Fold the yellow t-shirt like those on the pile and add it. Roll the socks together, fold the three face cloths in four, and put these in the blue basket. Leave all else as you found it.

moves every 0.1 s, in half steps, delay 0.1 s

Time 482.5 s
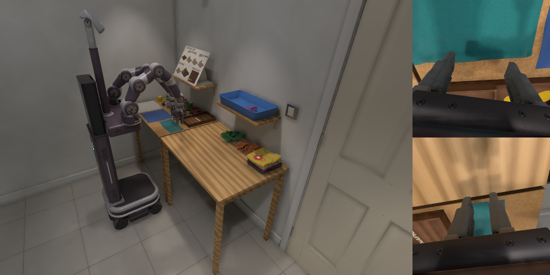C531 R452714662495599509415500447027e420599636 L434724716500600501465499594078e387617704

R495494474 L505500485498476500500
R496496484 L503498490498484500500
hold
R498498498
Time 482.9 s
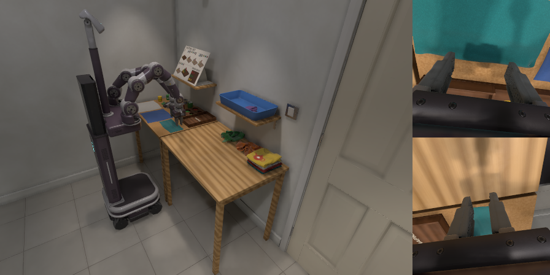C531 R451713656495599509415500447027e419598633 L436724713500600500447500585078e388617702

hold
hold
L500506500
L502516500
L506530499
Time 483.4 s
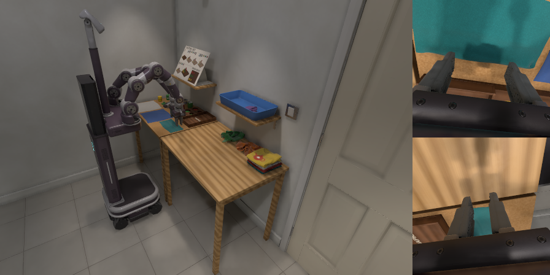C531 R451713656495599509415500447027e419597633 L436724713500600500447500585078e388618702

L508540501
L506544501
L502542502502498498500
L498532500
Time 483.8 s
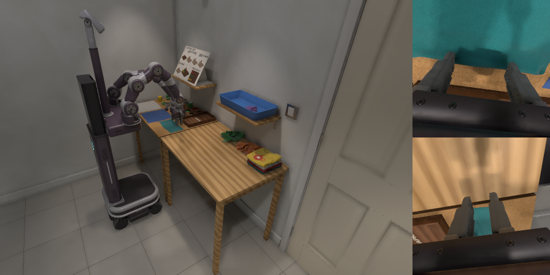C531 R451713656495599509415500447027e419598633 L438733713500600500447500585078e392625703

L498520500
L498508500
hold
hold
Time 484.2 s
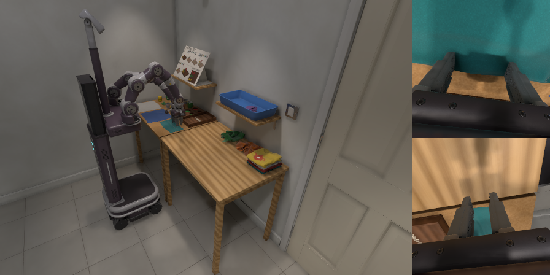C531 R451713656495599509415500447027e419597633 L438738713500600500446500584078e393628703

hold
L498502500
L498504500
L498504500
L498504500
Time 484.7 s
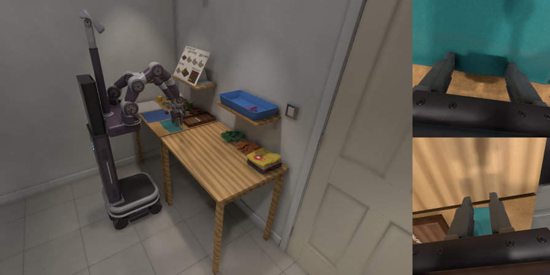C531 R451713656495599509415500447027e419598633 L438739713500600500446500584078e393629703

hold
hold
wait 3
L498504500500502500496
hold
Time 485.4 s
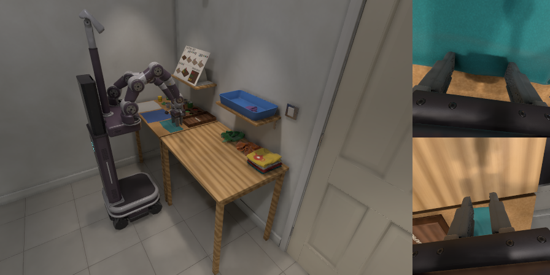C531 R451713656495599509415500447027e419598633 L438739713500600500446500584078e393629703

L498504500500500500500
hold
L498504500500500500495
hold
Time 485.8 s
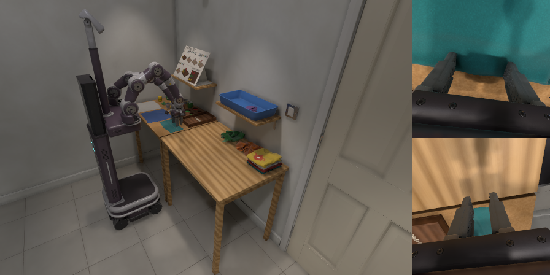C531 R451713656495599509415500447027e419598633 L438739713500600500446500584075e393629703

L498504500500500500495
hold
L498504500500500500495
hold
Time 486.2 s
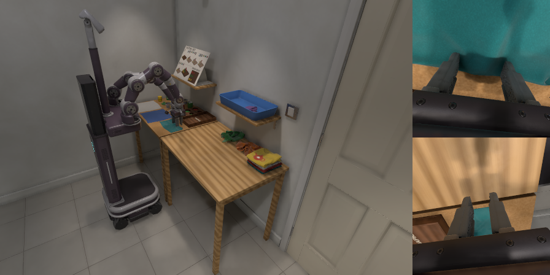C531 R451713656495599509415500447027e419598633 L438739713500600500446500584065e393629703

L498504498500500500495
hold
L496504500500500500495
hold
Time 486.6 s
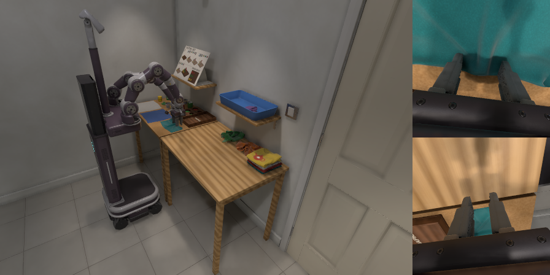C531 R451713656495599509415500447027e419598633 L438739713500600500446500584056e393629703

L496504500500500500495
hold
L498504498500500500495
hold
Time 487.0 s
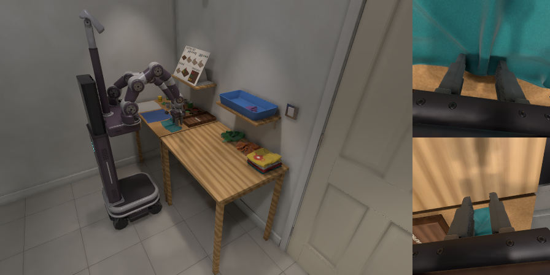C531 R451713656495599509415500447027e419598633 L438739713500600500446500584047e393629703

L496504500500500500495
hold
L496504500500500500495
hold
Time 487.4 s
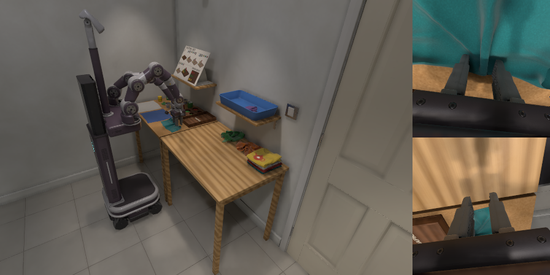C531 R451713656495599509415500447027e419598633 L438739713501600501446500584037e393629703

L498504498500500500495
hold
L496504500500500500494
hold
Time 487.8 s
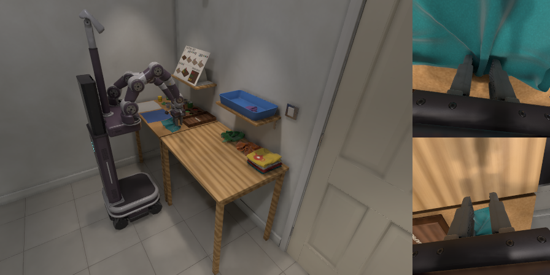C531 R451713656495599509415500447027e419598633 L438739713501600501446500584028e393629703

L498504500500500500495
hold
hold
hold
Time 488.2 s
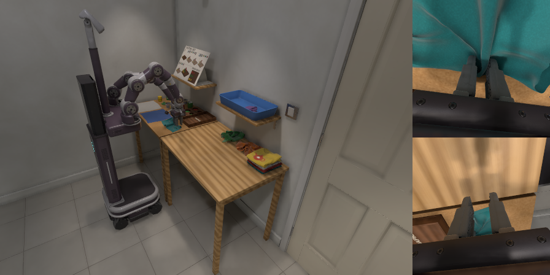C531 R451713656495599509415500447027e419598633 L438739713501600501446500584019e393629703

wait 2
L498504498500502500505
hold
L498504498500500500505
hold
L500504496500500500505
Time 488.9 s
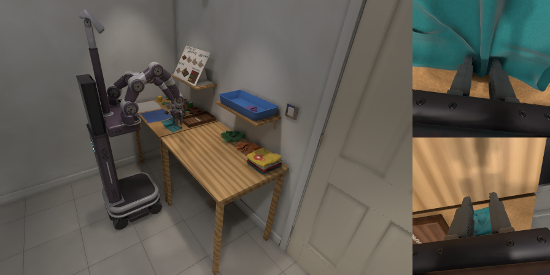C531 R451713656495599509415500447027e419598633 L438739713501600501446500584028e393629703

hold
L500504496500500500505
L500504496
L500504496500500500505
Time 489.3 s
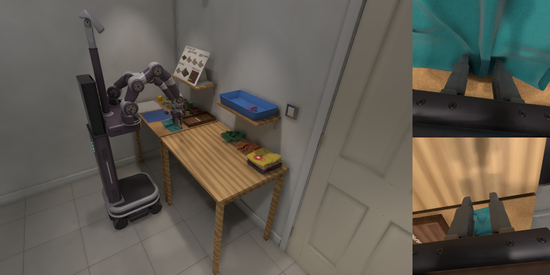C531 R451713656495599509415500447027e419598633 L439739712500600501446500584038e393629703

L500504496
L500504496500500500505
L500504496
L500504496500500500505
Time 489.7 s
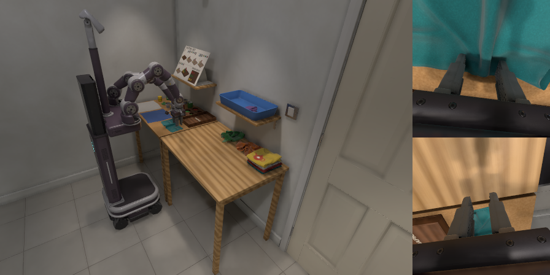C531 R451713656495599509415500447027e419598633 L439739712501600501446500584048e394629702

hold
L500504496500500500506
hold
L500504496500500500505
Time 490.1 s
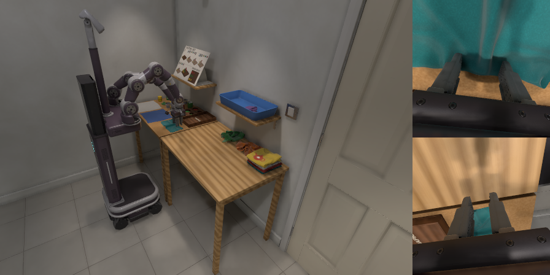C531 R451713656495599509415500447027e419598633 L439739711501600501446500584058e394629702

hold
hold
hold
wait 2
L498486498
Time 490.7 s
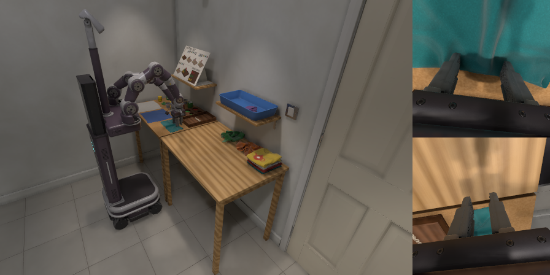C531 R451713656495599509415500447027e419598633 L439739711501600501446500584063e394630702

L494472497498500502497
L482458502
L465452512
L447454529
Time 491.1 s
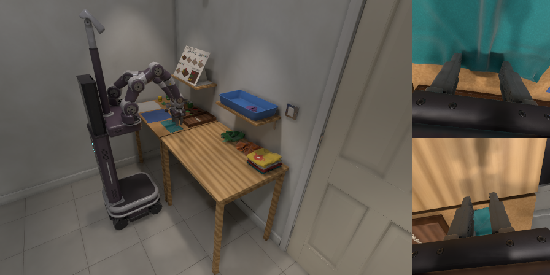C531 R451713656495599509415500447027e419598633 L437732711500600500446500584060e392625702

R498498500 L432464545
L429482551
L437496549500498502497
L454508539
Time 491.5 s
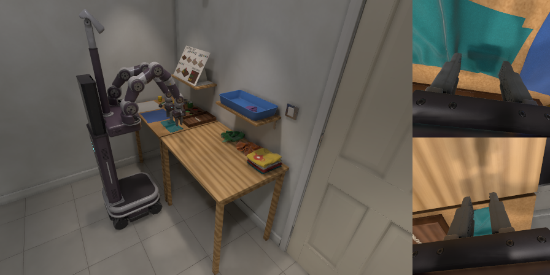C531 R451713656495599509415500447027e419598633 L423727721500600500446500584060e384614707

L470512525
L483510512
hold
hold
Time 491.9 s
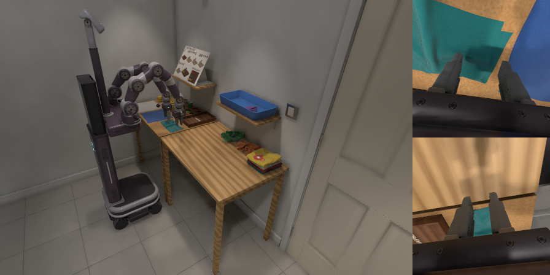C531 R451713656495599509415500447027e419598633 L418729725500600500446500584057e382614711

L498498500
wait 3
L500500500498504500500
L500506500498506498500
L502514502500508496500
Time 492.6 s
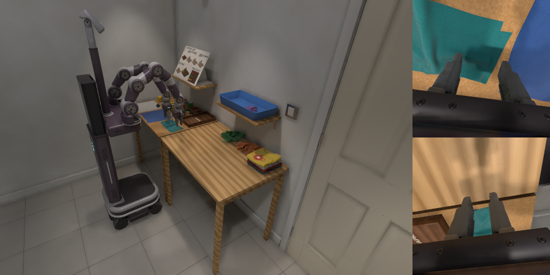C531 R451713656495599509415500447027e419598633 L418729725499600499447500585057e382614711

L502522502498512498500
L502528500498512498500
L502530500500508498500
L500526500500506498500
